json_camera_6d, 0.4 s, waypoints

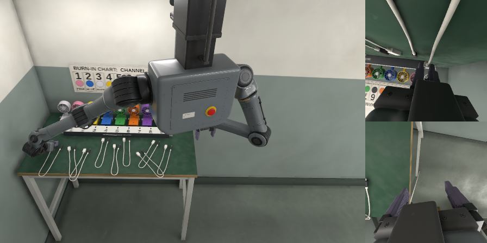R 137 89 1580, -7 77 63, 93 -18 32, 94. L -752 127 1496, 2 -5 100, -99 -15 2, 15. Base. Camera 1133, 7 -77 -63
{"right": {"position": [0.137, 0.089, 1.580], "rotation": [-0.357, -0.610, 0.707, 0.932, -0.179, 0.316], "gripper": 0.094}, "left": {"position": [-0.752, 0.127, 1.496], "rotation": [-0.149, 0.987, 0.055, -0.989, -0.150, 0.015], "gripper": 0.015}, "base": [0.000, 0.000, 0.000]}

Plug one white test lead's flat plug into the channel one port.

{"right": {"position": [0.137, 0.090, 1.579], "rotation": [-0.357, -0.610, 0.707, 0.932, -0.179, 0.317], "gripper": 0.094}, "left": {"position": [-0.744, 0.099, 1.488], "rotation": [-0.335, 0.938, -0.087, -0.942, -0.331, 0.059], "gripper": 0.000}, "base": [0.000, 0.000, 0.000]}
